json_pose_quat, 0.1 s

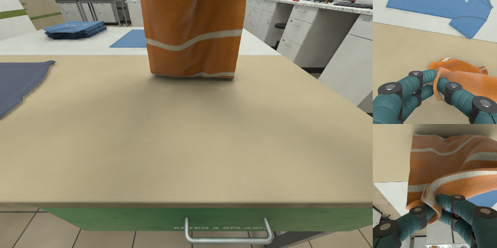R 635 -95 536, 59 0 -81, -1 100 0, 0, tips 0 -7 145, 12 9 146, -12 9 146. L 632 109 536, 59 0 -81, 9 -99 6, 0, tips 0 10 147, 12 -5 148, -12 -8 149. Base. Head 0 43. Camera 191 0 438, 73 0 -68, 0 -100 0
{"right": {"position": [0.635, -0.095, 0.536], "rotation": [0.309, -0.004, 0.951, -0.001], "gripper": 0.000, "thumb": [0.000, -0.007, 0.145], "index": [0.012, 0.009, 0.146], "middle": [-0.012, 0.009, 0.146]}, "left": {"position": [0.632, 0.109, 0.536], "rotation": [0.017, 0.949, 0.050, 0.311], "gripper": 0.000, "thumb": [0.000, 0.010, 0.147], "index": [0.012, -0.005, 0.148], "middle": [-0.012, -0.008, 0.149]}, "base": [0.000, 0.000, 0.000], "head": [-0.001, 0.749]}

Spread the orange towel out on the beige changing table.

{"right": {"position": [0.615, -0.096, 0.518], "rotation": [0.280, -0.004, 0.960, -0.001], "thumb": [0.000, 0.017, 0.131], "index": [0.012, -0.008, 0.138], "middle": [-0.012, -0.009, 0.138]}, "left": {"position": [0.613, 0.109, 0.518], "rotation": [0.015, 0.958, 0.051, 0.282], "thumb": [0.000, -0.018, 0.131], "index": [0.012, 0.017, 0.136], "middle": [-0.012, 0.017, 0.136]}}
